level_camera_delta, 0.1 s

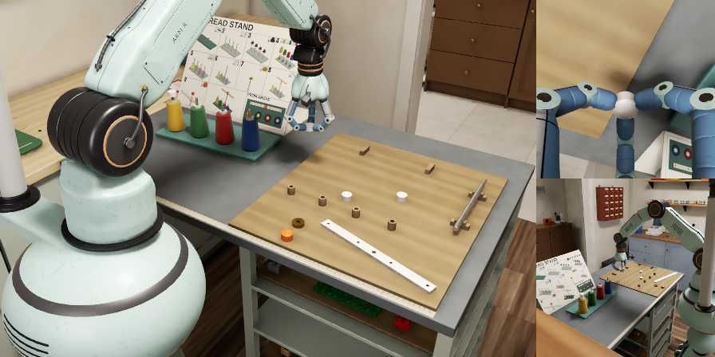R 93 596 1187, 2 100 0, -77 1 64, 18, tips 0 -18 131, 15 9 131, -14 8 131. Base. Camera 707, -1 53 85, 100 2 0

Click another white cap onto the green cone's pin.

R448481528500499501486t500512492i481489485m517490486
